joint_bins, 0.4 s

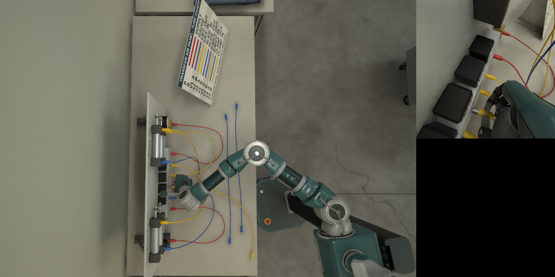R joints 87 51 -96 81 -113 80 -33, 650 -326 102, 43 29 -86, -20 -89 -40, 0, tips 16 36 106, 18 57 108, 6 45 62, -10 43 56, -20 38 54. Torso joints 717. Camera 467 -436 1320, -1 -7 -100, -98 18 0

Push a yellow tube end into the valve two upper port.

128 131 128 134 127 129 131 0 128 128 128 128 128 128 128 128 128 128 128 128 128 128 128 128
